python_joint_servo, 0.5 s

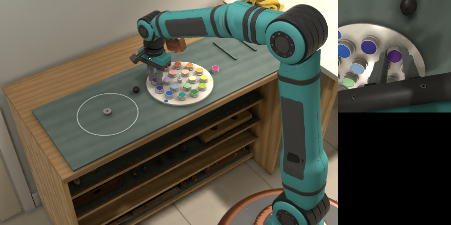R joints -23 8 108 0 63 81, 652 255 41, 0 0 -100, 85 53 0, 25. Camera -590 687 1123, 68 -26 -69, -38 -93 -2
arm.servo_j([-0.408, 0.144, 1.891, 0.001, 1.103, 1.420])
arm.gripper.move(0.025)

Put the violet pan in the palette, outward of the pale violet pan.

arm.servo_j([-0.408, 0.145, 1.893, 0.000, 1.099, 1.421])
arm.gripper.move(0.040)
